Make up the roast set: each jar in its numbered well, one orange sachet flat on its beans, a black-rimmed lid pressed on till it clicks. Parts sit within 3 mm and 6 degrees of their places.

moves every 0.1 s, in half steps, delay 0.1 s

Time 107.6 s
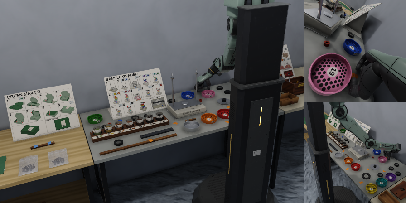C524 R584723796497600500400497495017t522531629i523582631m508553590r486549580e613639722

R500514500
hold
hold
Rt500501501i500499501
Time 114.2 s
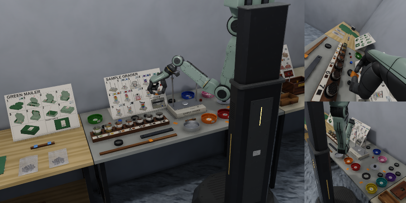C524 R490678689486599499401486493004t522538629i524570630m508553587r486549577e596664661

R459592471501492502500
R461584472500492503500
R467572475500492503500
R476552483
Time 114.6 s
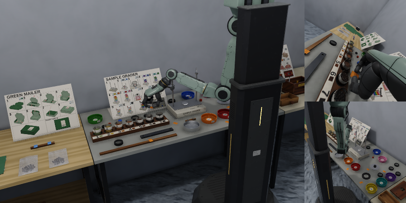C524 R481698682486599498402486487004t522538629i524570630m508553587r486549577e595664660

R485534491501498502500
R495516497500498500500
hold
hold
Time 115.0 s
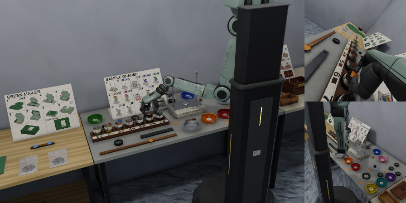C524 R477706679486599498402486484004t522538629i524570630m508553587r486549577e594664660

R503502498
R505500493
hold
hold
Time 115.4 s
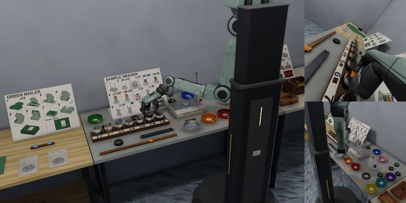C524 R478706679486599498402486484004t522538629i524570630m508553587r486549577e594664660

hold
Ri500500501
Rt500498500i499504500m499500502r500500501
Rt500495502i499509500r500499502
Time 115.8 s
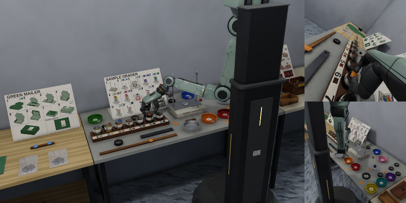C524 R478706679486599498402486484004t522538629i524570631m508553587r486549577e595664660

Rt500495500i499509499m500500502r500499502
Rt500496501i499506500r500500502
Rt500497499m500500501
hold
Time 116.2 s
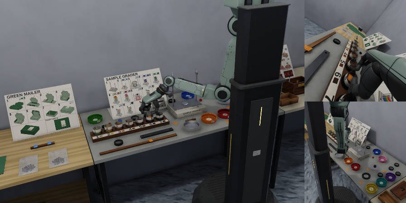C524 R478706679486599498402486484013t522533629i523579630m508553589r486548580e595664660

hold
hold
hold
hold
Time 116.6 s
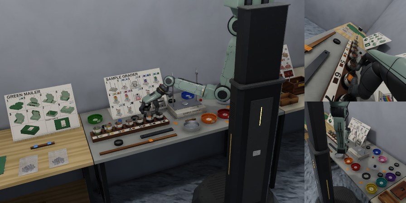C524 R478706679486599498402486484015t522532628i523580630m508553590r486549580e594664660

hold
R500496500
R500490500
R497482505t500501500
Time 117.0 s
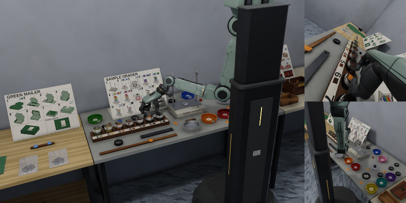C524 R478706679486599498402486484015t522532628i523580630m508553590r486549580e595664660

R490474516
R484472522
R481480525
R486488521
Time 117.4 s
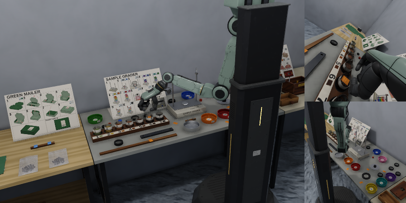C524 R475700682486599498402485484014t522533628i523580630m508553590r486549580e591663661

R495494509
hold
hold
hold
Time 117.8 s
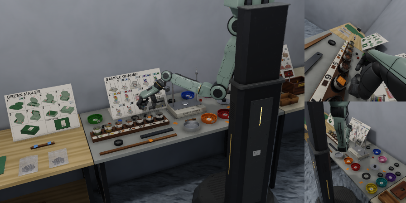C524 R474699684486599498402486484014t522533628i523580630m508553590r486549580e589663663

R501500479t500499500i500501500
R503500455500498497500
R505502432500496497500i500501500
R507506418502496496500
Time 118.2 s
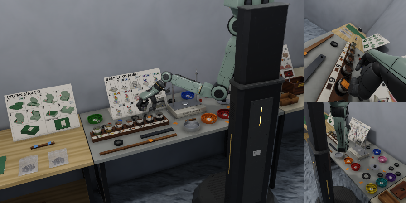C524 R474699677487599498402487483015t522532628i523581630m508553590r486549580e590663661

R507506408501496494500
R507506405499494496500
R509508404499494496500
R509508404501494494500
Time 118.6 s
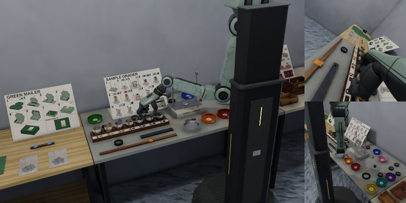C524 R476701657491600498403490479016t522532628i523581631m508553590r486549580e593664657

R507510405501494494500
R507514408501494494500
R507514418499494496500
R507512431499494496500
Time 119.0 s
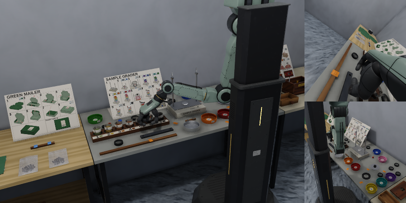C524 R478704636495600499403495475016t522532628i523581631m508553590r486549580e593664653

R505510451
R503508468499498498500
R502504483499498498500
hold
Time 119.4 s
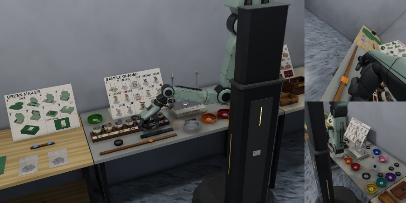C524 R479706626497600499404497473016t522532628i523581631m508553590r486549580e593664651

R500500500
hold
R500502500
R502516496500496500500
R503532495500494500500
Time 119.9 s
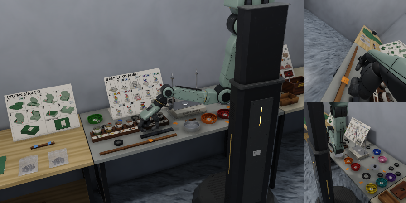C524 R479706626497600499404497472016t522532628i523581631m508553590r486549580e592664651

R503540495
R502538493
R503536495
R502536499
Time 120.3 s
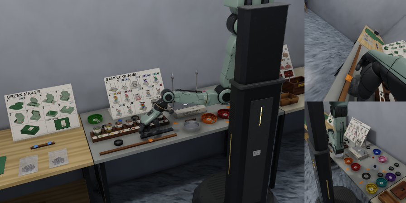C524 R480714625498600499405497470016t522532628i523581631m508553590r486549580e593664651

R500532500
R500526500
R500520500
R500514500
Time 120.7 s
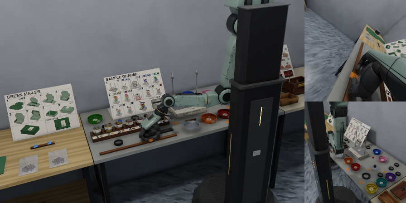C524 R480721624498600499405497470016t522532628i523581631m508553590r486549580e594664651

R501508502
Rt500499501
hold
Ri499501501
